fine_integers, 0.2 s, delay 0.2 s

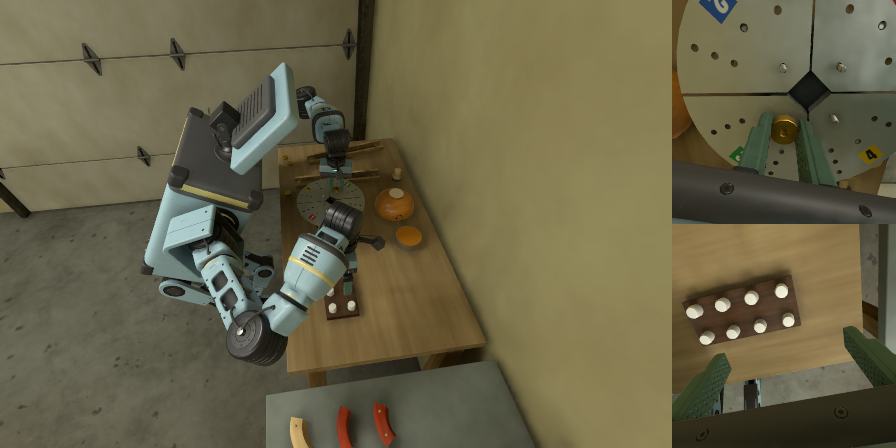R 420 -362 1025, 1 0 -100, 0 -100 0, 110. L 460 49 956, 1 0 -100, -97 24 -1, 24. Base. Camera 331 -851 1769, 9 66 -74, 99 -14 0
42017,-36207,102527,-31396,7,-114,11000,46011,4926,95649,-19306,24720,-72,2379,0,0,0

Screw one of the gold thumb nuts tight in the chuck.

41993,-36206,102525,-31391,7,-118,11000,45943,4995,95240,-19303,24771,-53,196,2,7,-1
